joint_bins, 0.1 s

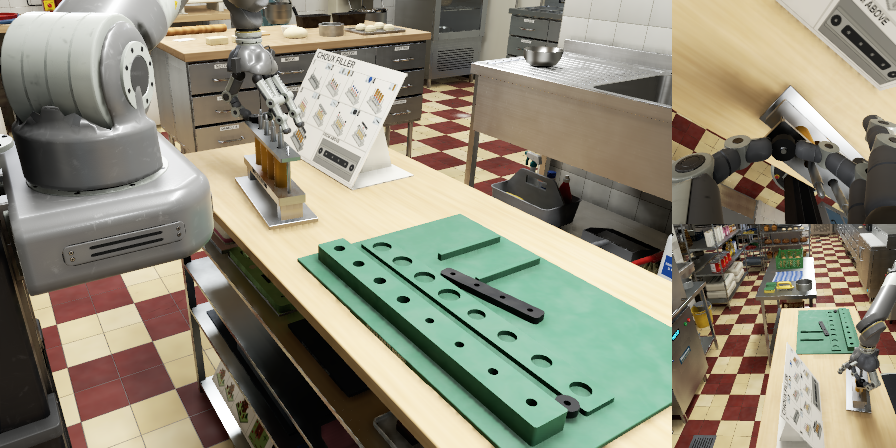R joints -52 66 7 45 -33 83 91, 498 606 1001, 1 -3 -100, 54 -84 3, 23, tips 0 -25 158, 30 103 173, 0 22 160, -30 103 173. Torso joints 868. Base. Camera -19 -650 1375, 46 78 -44, 86 -51 0

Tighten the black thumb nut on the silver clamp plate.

128 128 128 127 128 128 128 14 128 127 129 128 128 128 128 129 129 128 128 128 128 128 128 128
